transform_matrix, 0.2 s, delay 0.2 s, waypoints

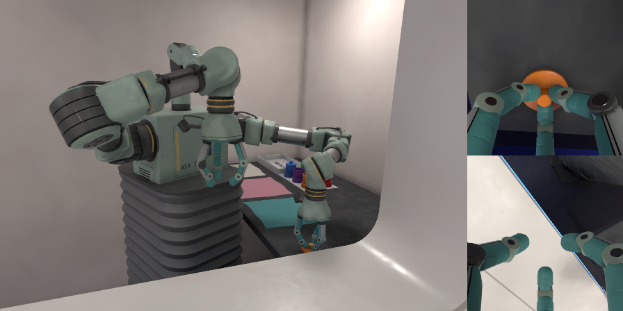R 382 -132 1169, 0 0 -100, 0 100 0, 39, tips 0 -28 146, 24 14 146, -24 14 146. L 426 184 905, -1 0 -100, -18 98 0, 10, tips 0 13 146, 12 -7 147, -11 -6 146. Base. Camera 919 -583 1396, -72 65 -24, 67 74 1
right matrix: -1.000 0.002 -0.003 0.382 0.002 1.000 0.000 -0.132 0.003 0.000 -1.000 1.169; gripper: 0.039; thumb: 0.000 -0.028 0.146; index: 0.024 0.014 0.146; middle: -0.024 0.014 0.146
left matrix: -0.984 -0.177 -0.007 0.426 -0.177 0.984 -0.003 0.184 0.008 -0.002 -1.000 0.905; gripper: 0.010; thumb: 0.000 0.013 0.146; index: 0.012 -0.007 0.147; middle: -0.011 -0.006 0.146
base: 0.000 0.000 0.000

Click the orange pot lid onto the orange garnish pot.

right matrix: -1.000 0.002 -0.002 0.382 0.002 1.000 0.001 -0.131 0.002 0.001 -1.000 1.169
left matrix: -0.982 -0.187 -0.002 0.427 -0.187 0.982 -0.008 0.184 0.003 -0.007 -1.000 0.905; gripper: 0.000; thumb: 0.000 0.000 0.140; index: -0.004 0.002 0.137; middle: 0.004 0.002 0.136
base: 0.000 0.000 -0.001
